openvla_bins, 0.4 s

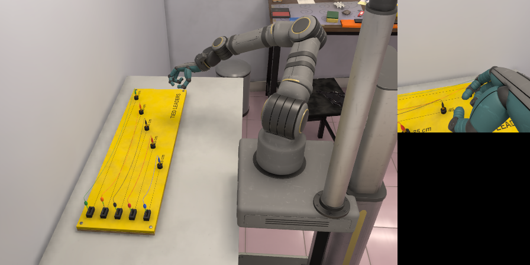R -83 -157 1394, -42 91 4, -76 -38 53, 7, tips 14 25 90, 15 54 92, 5 36 62. Base. Camera 935, -4 -78 -63

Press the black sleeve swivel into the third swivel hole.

done
